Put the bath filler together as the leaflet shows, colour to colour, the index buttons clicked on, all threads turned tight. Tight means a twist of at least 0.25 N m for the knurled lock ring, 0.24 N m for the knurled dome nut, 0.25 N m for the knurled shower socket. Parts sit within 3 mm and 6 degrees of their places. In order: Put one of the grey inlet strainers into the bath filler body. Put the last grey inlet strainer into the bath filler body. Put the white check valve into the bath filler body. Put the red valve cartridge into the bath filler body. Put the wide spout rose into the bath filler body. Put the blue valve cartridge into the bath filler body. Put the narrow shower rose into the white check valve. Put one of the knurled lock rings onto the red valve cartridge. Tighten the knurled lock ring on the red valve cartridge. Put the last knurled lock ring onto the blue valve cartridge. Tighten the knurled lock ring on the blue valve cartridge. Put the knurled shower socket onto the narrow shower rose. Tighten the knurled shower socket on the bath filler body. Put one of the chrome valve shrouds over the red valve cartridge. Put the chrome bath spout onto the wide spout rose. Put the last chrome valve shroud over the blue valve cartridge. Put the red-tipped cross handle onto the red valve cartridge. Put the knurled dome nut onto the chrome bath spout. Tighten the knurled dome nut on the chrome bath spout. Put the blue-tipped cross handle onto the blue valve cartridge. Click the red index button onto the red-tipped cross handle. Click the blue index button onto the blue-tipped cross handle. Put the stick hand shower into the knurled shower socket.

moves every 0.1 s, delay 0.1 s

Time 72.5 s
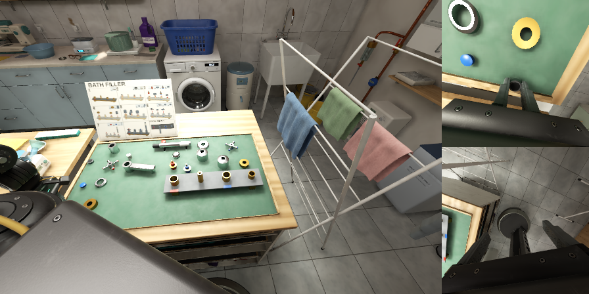C546 R598584263500600499564500423110e624482214 L351655321500600500511500401023e349544275

L529487516
L537489521e503508518
L543489524e504511523
L546489524e506512528
L548489522
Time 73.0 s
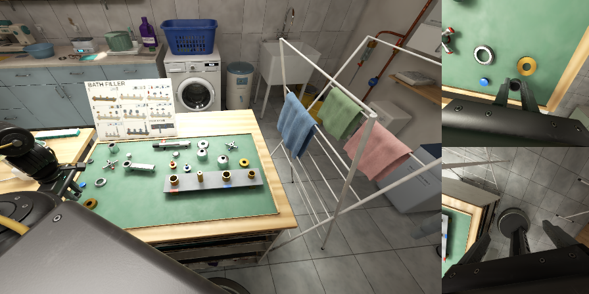C546 R598584263500600499564500423110e623482214 L368647330500600500511500401023e350545281

L550490521
L550491519
L551491517
L552492515
L552492513
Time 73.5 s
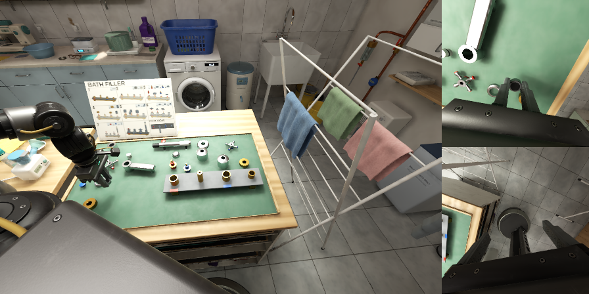C546 R598584263500600499564500423110e623482214 L394642341500600500511500401023e356551300

L554493510
L554494507e527509542
L554494504e531504542
L554495502e535497542
L554497500e539491542
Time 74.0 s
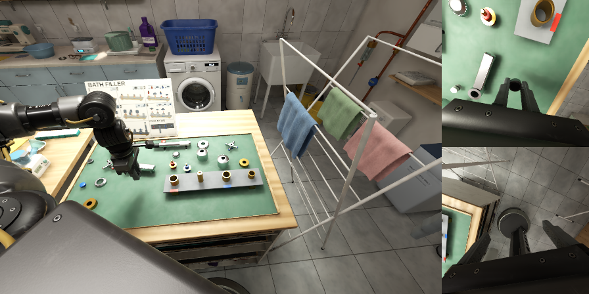C546 R598584263500600499564500423110e623482214 L422638345500600500511500401023e369557322

L553498499e542487539
L547500498e541487533
L540503498e538487528
L529505498e528488520
L519505499500500499500e521489512
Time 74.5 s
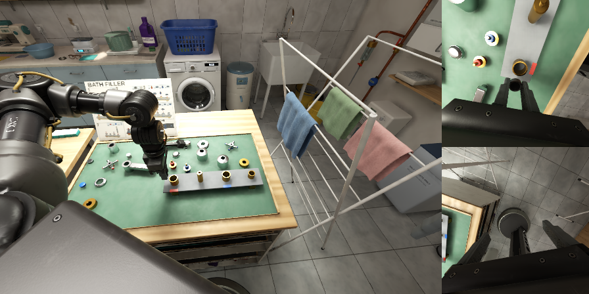C546 R598584263500600499564500423110e623482214 L448638345499600500511500401023e391551341

L510503499
hold
hold
hold
hold
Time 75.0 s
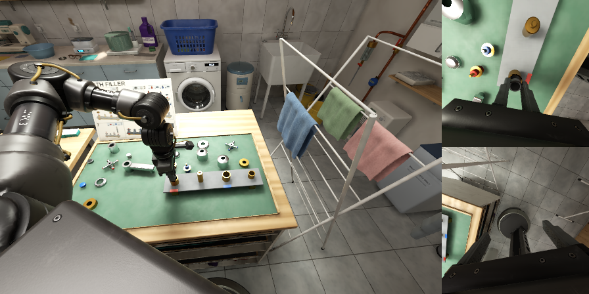C546 R598584263500600499564500423110e623482214 L453639344500600500511500401023e397548345

hold
L500501500
L500504501
L499506501
L500506501
L500505500
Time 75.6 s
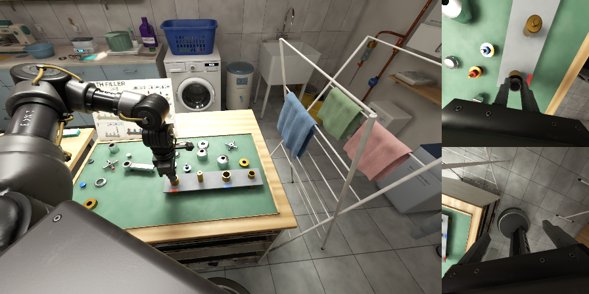C546 R598584263500600499564500423110e623482214 L453641345500600500511500401023e397549345

L500504500
L500504500
L500505500
L500505500
L500500500
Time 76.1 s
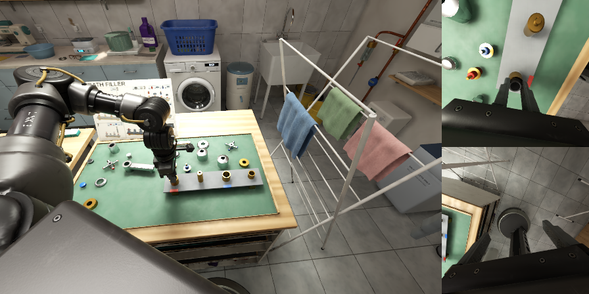C546 R598584263500600500564500423110e623482214 L453643345500600500511500401023e398551345

hold
hold
hold
hold
hold
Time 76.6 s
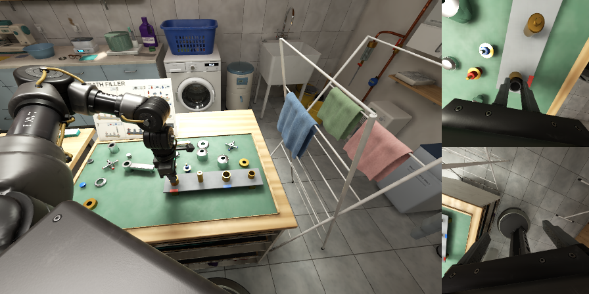C546 R598584263500600499564500423110e623482214 L453643345500600500511500401023e398551345

L500500500500500500511
hold
hold
hold
L499497500
L497488500500499500500e497487498
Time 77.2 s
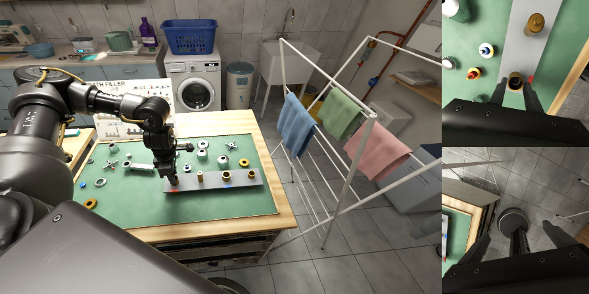C546 R598584263500600499564500423110e623482214 L453643345500600500511500401034e398551345

L493482502500497500514e492482495
L488485504500494500500e487487492
L484492504500490500500e484495490
L481496506500486500500
L479499506499484500500
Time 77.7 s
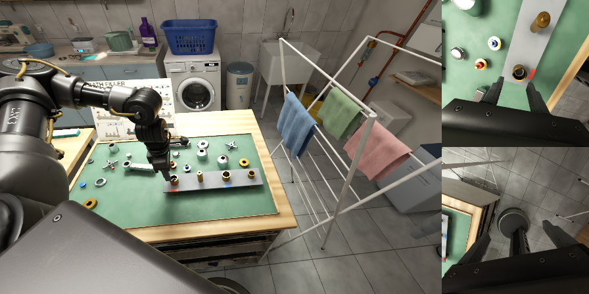C546 R598584263500600500564500423110e623482214 L448637346500600500520500402048e392545342

L479500507500482500500
L479501507500481500500
L479501507500481500500
L478500507500481501500
L478501506500481501500
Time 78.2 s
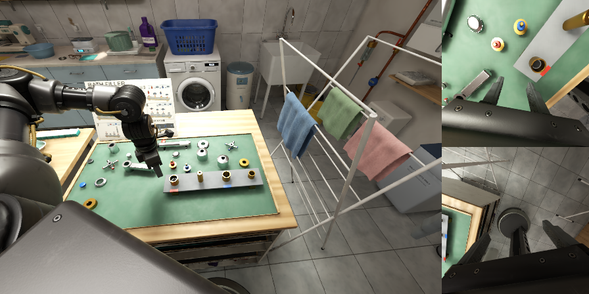C546 R598584263500600499564500423110e623482214 L437637350501600500550499414048e383547335

L478501507500481500500
L479501507500481500500
L479501507501481500500
L479502506500481500500
L478502506500481500500
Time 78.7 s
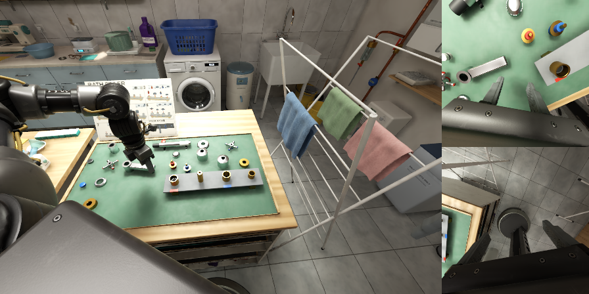C546 R598584263500600499564500423110e623482214 L426637354500600500577500437048e375549328

L478501506500481501500
L478501507500481501500
L479502507500481500500
L478502507501481500500
L478502507501481500500
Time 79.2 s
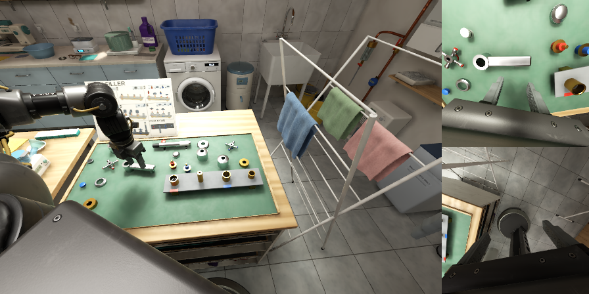C546 R598584263500600499564500423110e623482214 L414638357500600499595500468048e369551322

L479502506500481500500
L479502506500481500500
L479502507500481501500
L478502507500481501500
L479503507500481500500
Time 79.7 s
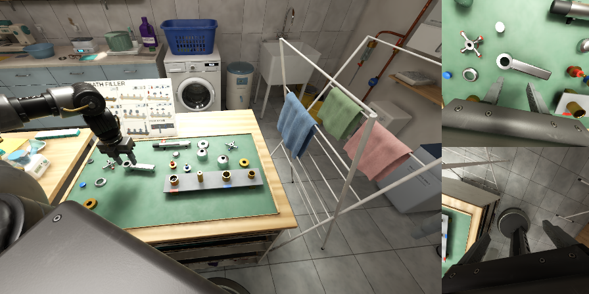C546 R598584263500600499564500423110e623482214 L403639361500600500600500503048e366552317

L479503506500481500500
L478502506500481500500
L478502507500482500500
L479503507500482500500
L479503507500481501500
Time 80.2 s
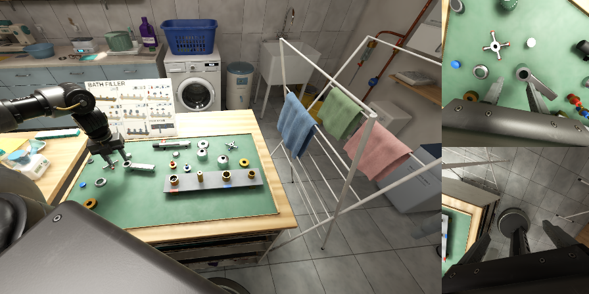C546 R598584263500600499564500423110e623482214 L391641364500600500593500537048e364553315

L478503507500480501500
L478503506501481500500
L479503506501481500500
L479504506500481501500
L479504507500482501500
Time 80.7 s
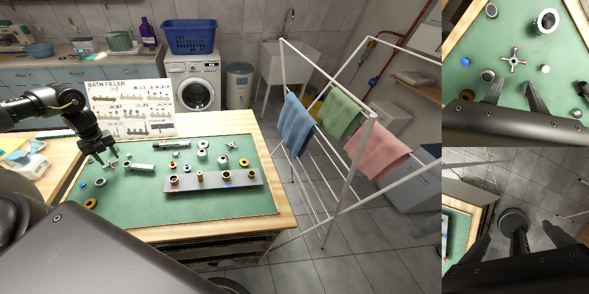C546 R598584263500600499564500423110e623482214 L380642368500600500574500567048e363554313

L479504507500481500500
L478505507500481500500e502498504
L478505507500481500500e503497505
L478505507500481500500
L479505507500481501500
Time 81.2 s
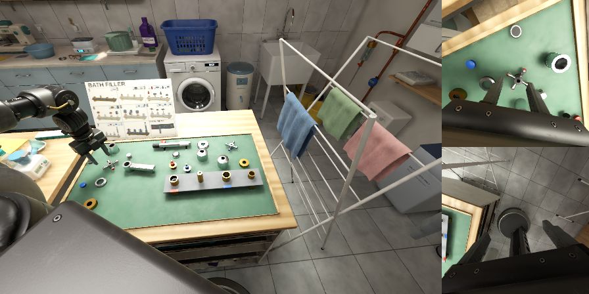C546 R598584263500600499564500423110e623482214 L368645372500600500547500589048e365554316

L479505506500481501500
L479505507501481500500
L478505507501481500500
L479505506500482500500
L480506507500484501500
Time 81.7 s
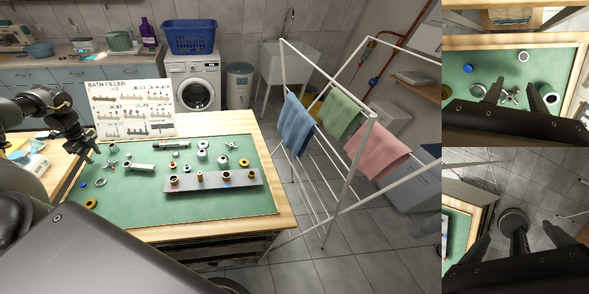C546 R598584263500600499564500423110e623482214 L357648375500600500513500599048e368555320

L480506506500486501500
L481506506500490500500
L482506505500493500500
L486506504
L493503503
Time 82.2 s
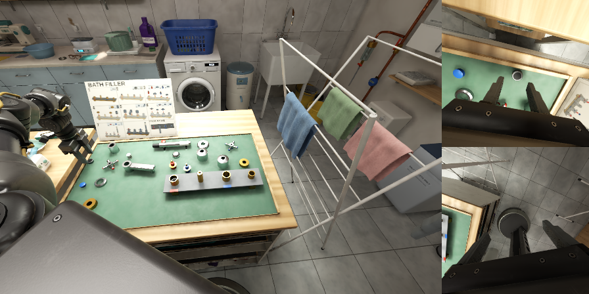C546 R598584263500600499564500423110e623482214 L346651379500600500490500599048e375559328

hold
hold
hold
hold
hold
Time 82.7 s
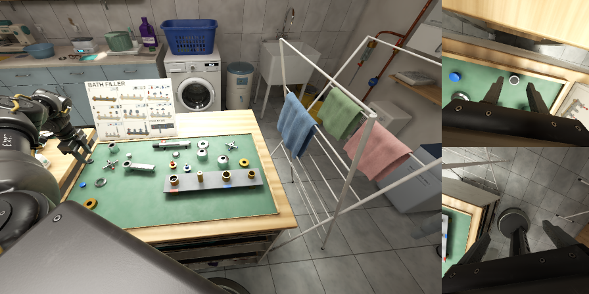C546 R598584263500600499564500423110e623482214 L345652379500600500489500599048e377561330

L501506499
L502511497
L502512497
L501510499
L501508500
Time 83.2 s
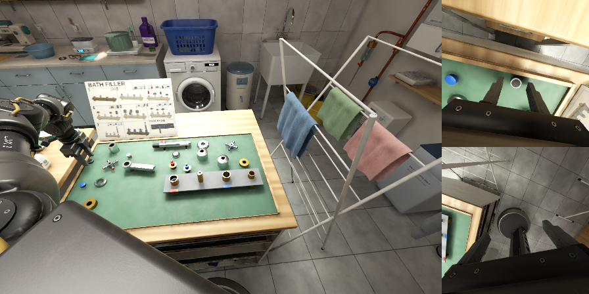C546 R598584263500600499564500423110e623482214 L345656379500600500489500599048e377562329

L500506500
hold
hold
hold
L500500500500499500460
L500500500500499500460
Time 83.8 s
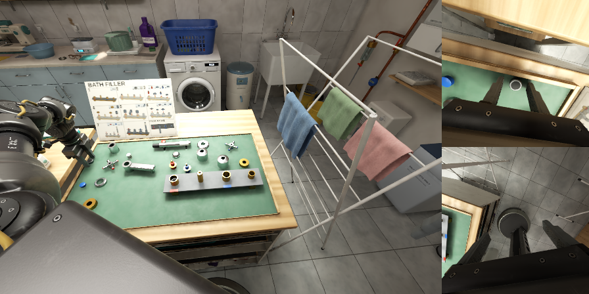C546 R598584263500600499564500423110e623482214 L345658379500600500489500599048e378564330

L500500500500500500460
hold
hold
hold
hold
L500500500500500500466
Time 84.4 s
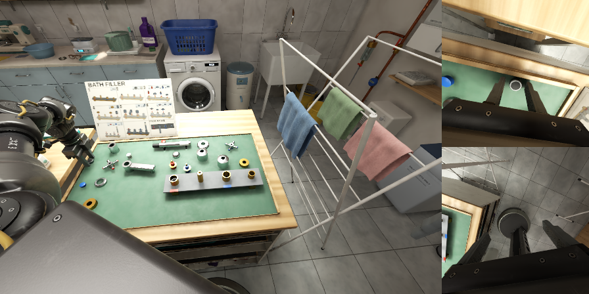C546 R598584263500600499564500423110e623482214 L345658379500600500489500599034e378564330

hold
hold
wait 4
L502489499
L506480499
L514478498
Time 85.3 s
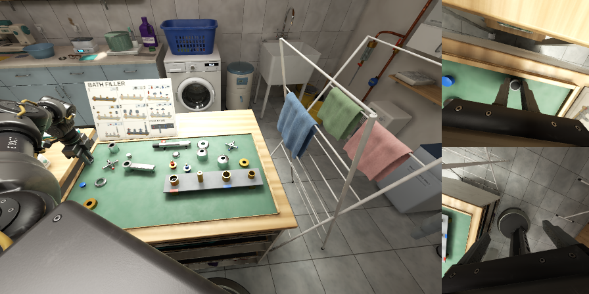C546 R598584263500600499564500423110e623482214 L346657379500600500489500599023e377563329

L523482496
L533484495
L543486494
L550487494
L553488493
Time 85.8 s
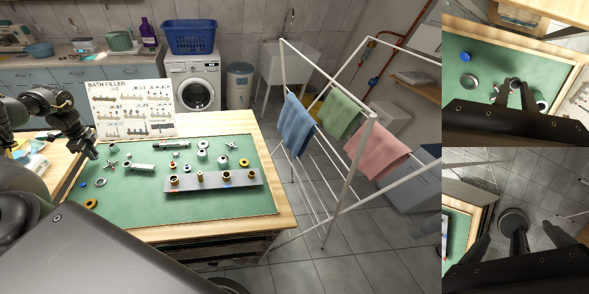C546 R598584263500600499564500423110e623482214 L360647377500600500489500599023e368555321

Re500500500 L554488492e498493498
L555489492
L555489492
L554490491
L555491492
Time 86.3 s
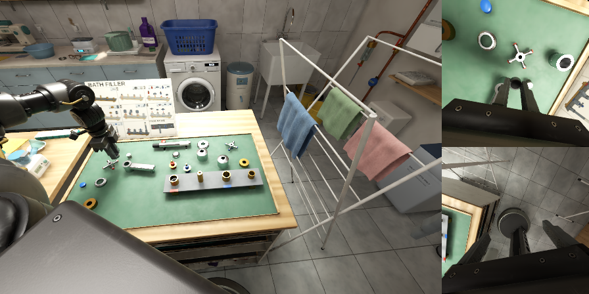C546 R598584263500600499564500423110e623482214 L388641373499600500489500599023e367552319

L554491491
L554491491
L554491491e521489521
L555492491e524484524
L555491490e529482525
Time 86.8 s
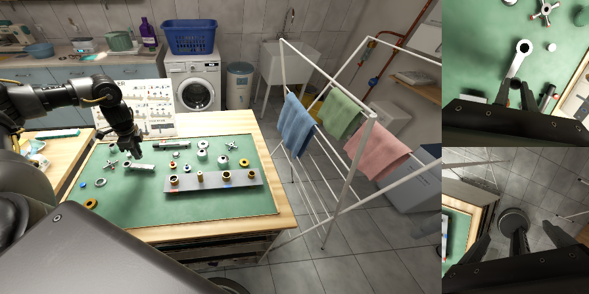C546 R598584263500600499564500423110e623482214 L416636368500600500489500599023e375550328

L553492489e530485524
L554491490e535488525
L553492490e538483524
L553492489e542483523
L553492489e543487521
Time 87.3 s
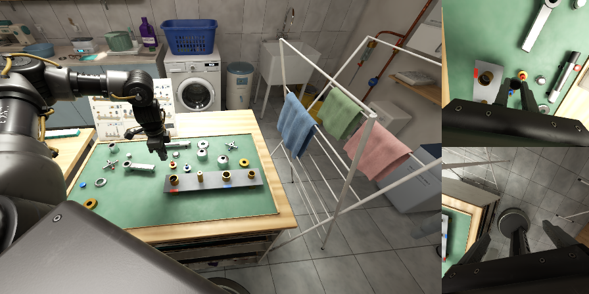C546 R598584263500600499564500423110e623482214 L445632363500600500489500599023e393541342

L554493488e547492520
L554494488e548494518
L554496489e549495515
L552499489e549497512
L550503488e548502510
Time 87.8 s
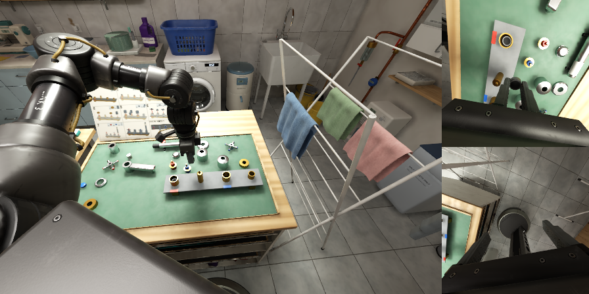C546 R598584263500600499564500423110e623482214 L473629356500600500489500599023e418536352

L546509489e546506508
L541515491e542511506
L535519492e539512503
L532520493e534515502
L524517494e525513501
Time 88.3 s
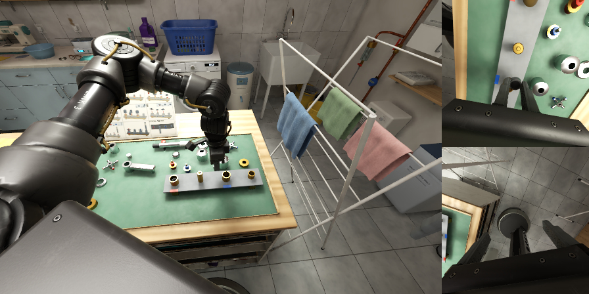C546 R598584263500600499564500423110e623482214 L497634351500600500489500599023e442540355

L516511496
L508506498
hold
hold
hold
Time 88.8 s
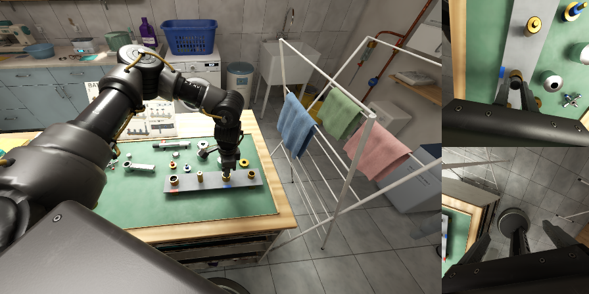C546 R598584263500600499564500423110e623482214 L505640349500600500489500599023e451544355

hold
hold
L500502500
L500504500
L500505500
L500504500
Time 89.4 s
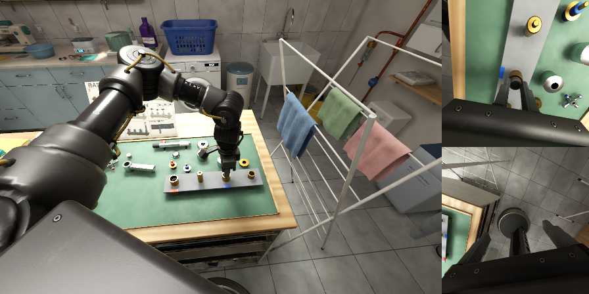C546 R598584263500600499564500423110e623482214 L505641349500600500489500599023e451545355

L500503500
L500503500
L500503500
L500503500
hold
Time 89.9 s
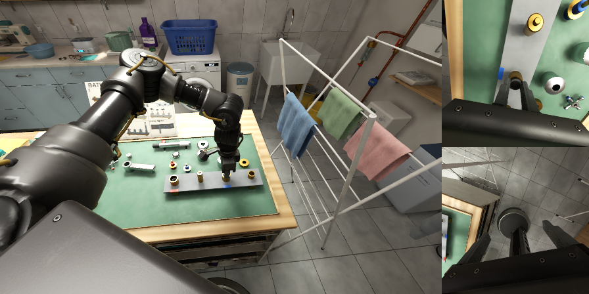C546 R598584263500600499564500423110e623482214 L505643349500600500489500599023e451546356

hold
hold
L499499499500500500511
hold
L500500500
hold
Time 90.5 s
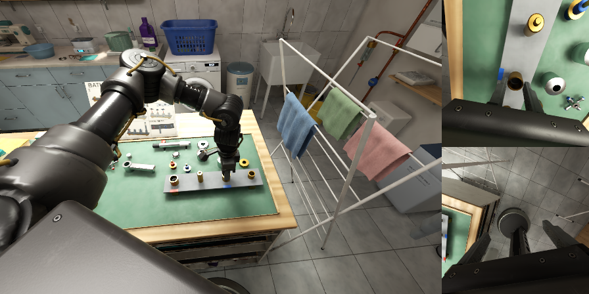C546 R598584263500600499564500423110e623482214 L505643349500600500489500599034e451546356

L499494500
L496484501
L490478503500500500508
L481477506
L471480508
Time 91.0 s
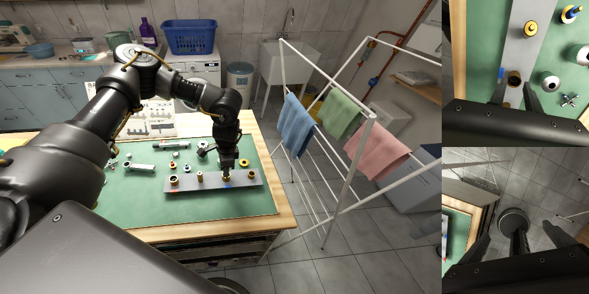C546 R598584263500600499564500423110e623482214 L503637350500600500489500599034e448543355

L462482512
L455486515e454489495
L449492516e451491492
L447497516
L446501517
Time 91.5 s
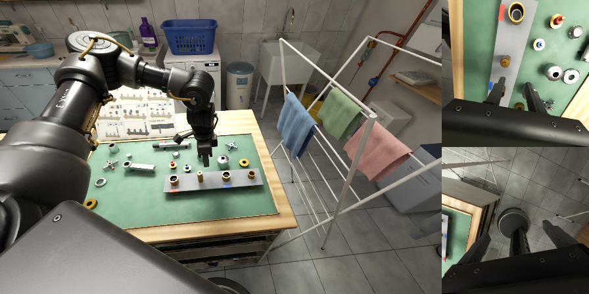C546 R598584263500600499564500423110e623482214 L482629356500600500489500599042e426536353

L447504517
L446507517
L446508517e458507483
L447509516e461506482
L448509516e466506482
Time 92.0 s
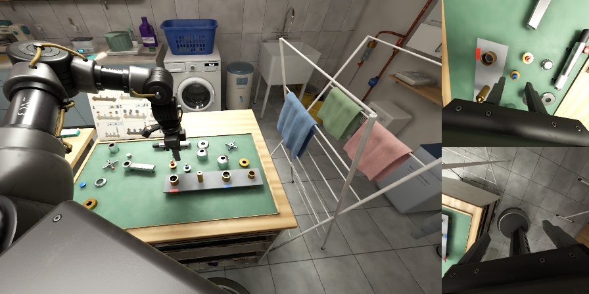C546 R598584263500600499564500423110e623482214 L454631365500600499489501599042e401539346

L447510517e469507482
L446511517
L447511517
L447511516
L448511516
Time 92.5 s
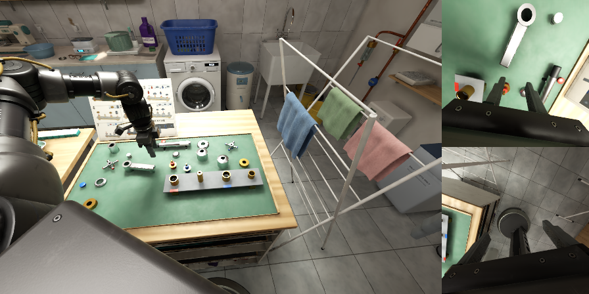C546 R598584263500600500564500423110e623482214 L426637375500600499489501599042e385544336

L447513516
L448513517
L452514516
L458514514
L468514510
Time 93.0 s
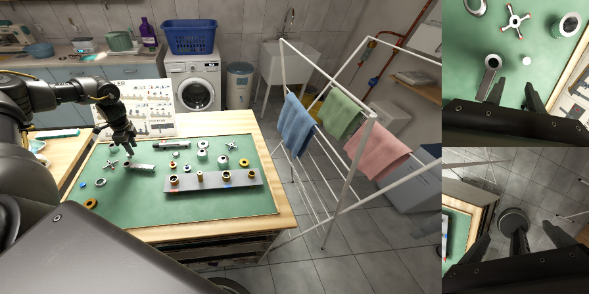C546 R598584263500600500564500423110e623482214 L398644383500600499489501599042e379549332

L478512507
L488508504e500509502
L496503502
hold
hold
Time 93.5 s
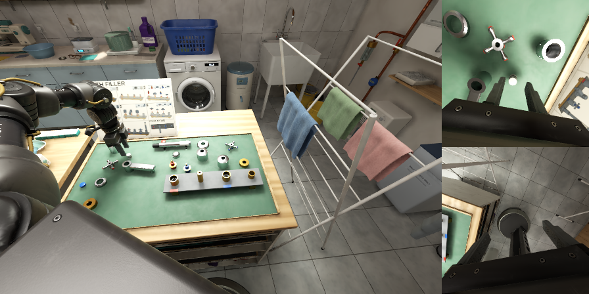C546 R598584263500600499564500423110e623482214 L388649387500600500489500599042e379553332

hold
L500500500
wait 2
L503505497
L506511496
L505514497
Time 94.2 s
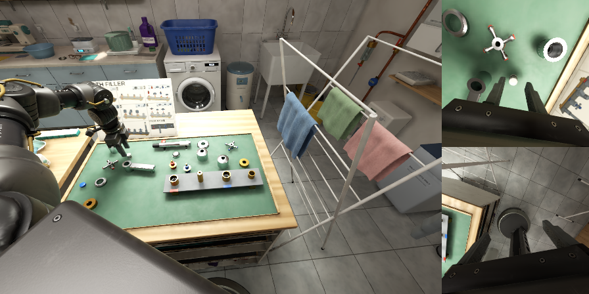C546 R598584263500600499564500423110e623482214 L388650386500600500489500599042e379553332

L502512499
L500510499
L500506500
L500503500
hold
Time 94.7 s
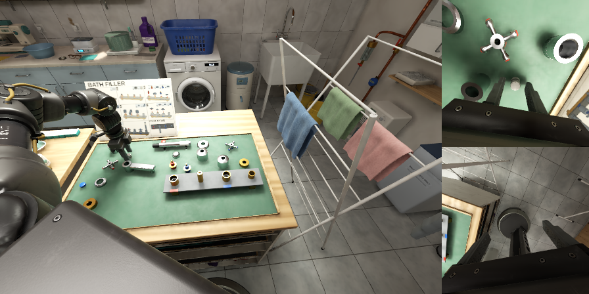C546 R598584263500600499564500423110e623482214 L389656385500600500489500599042e380555333

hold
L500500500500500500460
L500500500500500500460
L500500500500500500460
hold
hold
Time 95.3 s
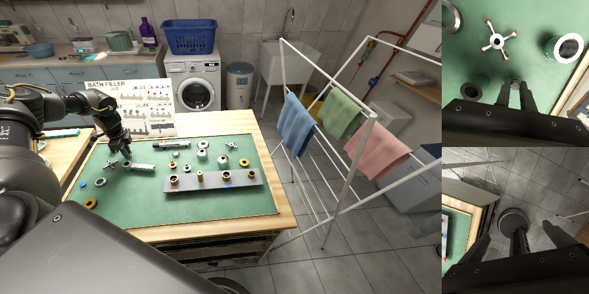C546 R598584263500600499564500423110e623482214 L389656386500600500489500599019e380556333

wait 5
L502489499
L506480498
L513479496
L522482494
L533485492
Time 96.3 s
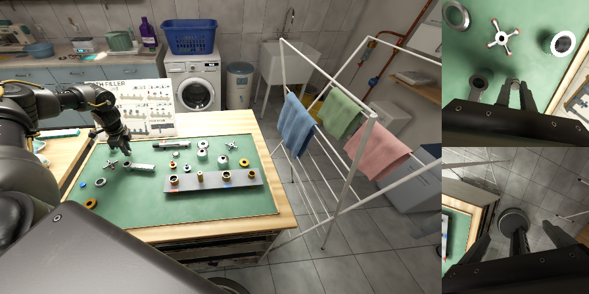C546 R598584263500600499564500423110e623482214 L392650385500600500489500599019e379553332

L542486490
L550486489
Re501500500 L552486488e512491510
L552487487e516491513
L554487487e519492515
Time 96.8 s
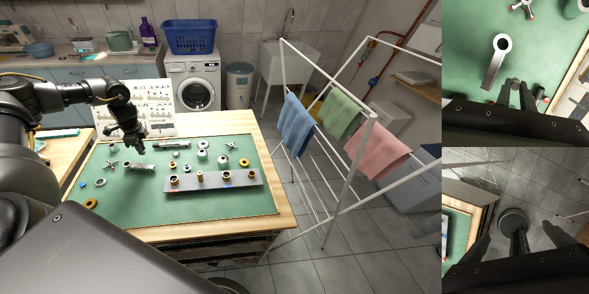C546 R598584263500600499564500423110e623482214 L414642379500600500489500599018e382550334

L553489487e524494517
L553490488e527493518
L554492487e531491519
L555494487e537488520
L554496487e539491519
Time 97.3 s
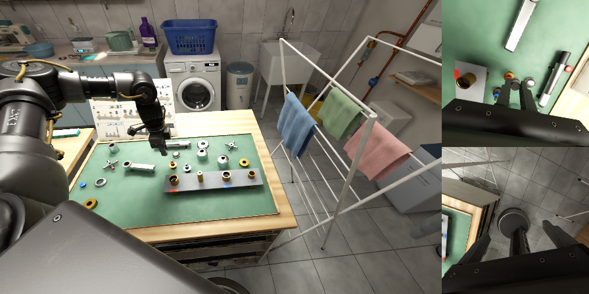C546 R598584263500600499564500423110e624482214 L443636373500600500489500599018e395546343

L554497487e539494517
L554497487
L554496487
L554497487
L554498487e550493510
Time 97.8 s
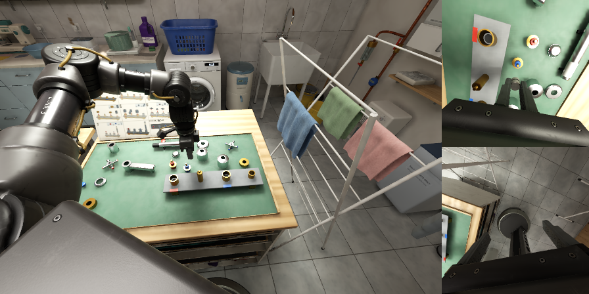C546 R598583263500600499564500423110e623482214 L471634366500600500489500599018e417542352

L554498488e551488507
L555498487e552492504
L553500487e551499501
L553501487e552501498
L554503487
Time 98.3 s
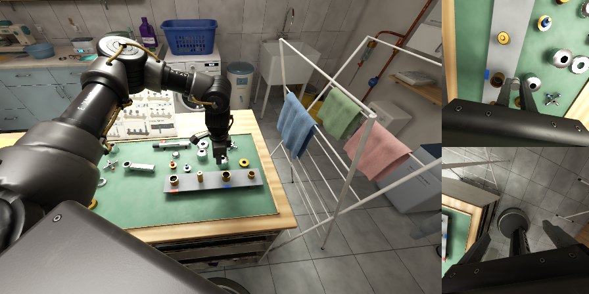C546 R598584263500600499564500423110e623482214 L500634359500600500489500599018e445540355

L552505488
L546507489
L539508490
L529507493
L519506496
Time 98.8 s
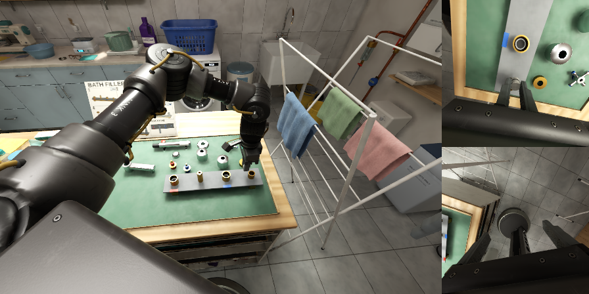C546 R598584263500600499564500423110e623482214 L526637352499600499489501599018e470543351

L509503498
hold
L500500500
hold
hold
hold
